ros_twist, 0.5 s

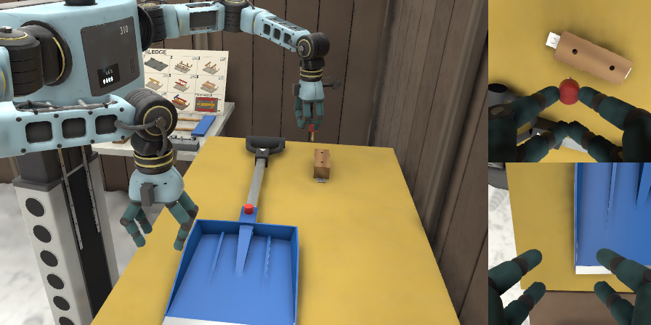R 359 -285 982, 0 0 -100, 99 17 0, 50, tips 19 -33 130, 19 33 131, -19 33 131, -19 -33 131. L 517 308 981, 1 0 -100, 50 -87 0, 15, tips 19 15 130, 19 -16 131, -19 -7 127, -19 5 127. Base. Camera 659 -786 1409, -26 85 -45, 96 29 0

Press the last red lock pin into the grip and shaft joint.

right_twist: {linear: {x: -0.001, y: 0.000, z: 0.000}, angular: {x: 0.00, y: 0.00, z: 0.00}}
right_gripper: {position: 0.050}
right_thumb: {thumb_x: 0.000, thumb_y: 0.000, thumb_z: 0.000}
right_index: {index_x: 0.000, index_y: 0.000, index_z: 0.000}
right_middle: {middle_x: 0.000, middle_y: 0.000, middle_z: 0.000}
right_ring: {ring_x: 0.000, ring_y: 0.000, ring_z: 0.000}
left_twist: {linear: {x: -0.217, y: -0.061, z: 0.005}, angular: {x: 0.00, y: 0.00, z: 0.00}}
left_gripper: {position: 0.000}
left_thumb: {thumb_x: 0.000, thumb_y: 0.008, thumb_z: 0.004}
left_index: {index_x: 0.000, index_y: -0.013, index_z: 0.007}
left_middle: {middle_x: 0.000, middle_y: -0.012, middle_z: 0.007}
left_ring: {ring_x: 0.000, ring_y: 0.012, ring_z: 0.007}
cmd_vel: {linear: {x: 0.000, y: 0.000}, angular: {z: 0.000}}
